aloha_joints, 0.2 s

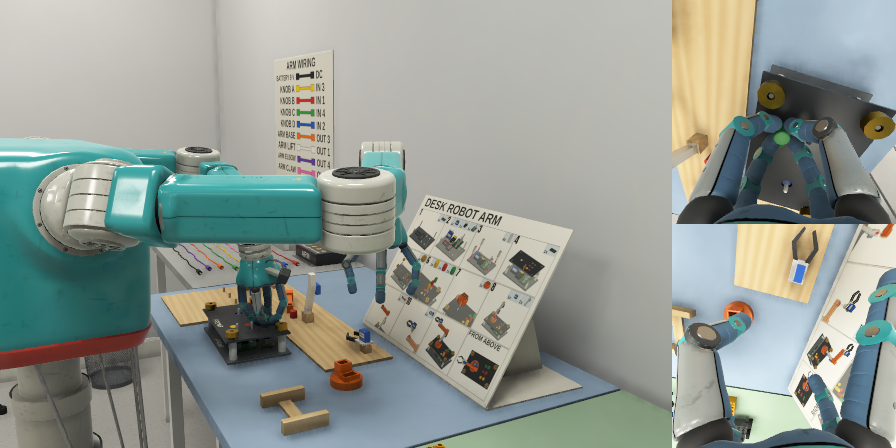R joints 75 61 -59 98 -90 96 -89, 489 -274 141, 1 0 -100, 78 -63 1, 83, tips 0 -49 124, 95 0 110, 0 48 123, -96 0 109. L joints 92 9 -81 90 -100 84 -30, 363 -84 54, 13 1 -99, -64 -76 -9, 9, tips 0 9 122, 12 0 122, 0 -13 122, -11 0 122. Torso joints 380. Base. Camera -148 -1095 450, 54 82 -19, 83 -55 -1
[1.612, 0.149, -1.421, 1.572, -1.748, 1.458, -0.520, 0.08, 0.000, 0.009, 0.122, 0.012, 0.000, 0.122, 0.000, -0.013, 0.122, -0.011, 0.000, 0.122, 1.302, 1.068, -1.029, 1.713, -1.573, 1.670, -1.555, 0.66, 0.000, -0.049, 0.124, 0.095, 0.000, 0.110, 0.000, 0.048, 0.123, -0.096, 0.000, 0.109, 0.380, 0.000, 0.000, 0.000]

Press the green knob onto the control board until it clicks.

[1.619, 0.152, -1.415, 1.576, -1.738, 1.464, -0.520, 0.09, 0.000, 0.011, 0.122, 0.014, 0.000, 0.122, 0.000, -0.015, 0.122, -0.013, 0.000, 0.122, 1.303, 1.068, -1.028, 1.714, -1.572, 1.671, -1.555, 0.66, 0.000, -0.048, 0.124, 0.097, 0.000, 0.109, 0.000, 0.048, 0.123, -0.096, 0.000, 0.109, 0.380, 0.000, 0.000, 0.000]
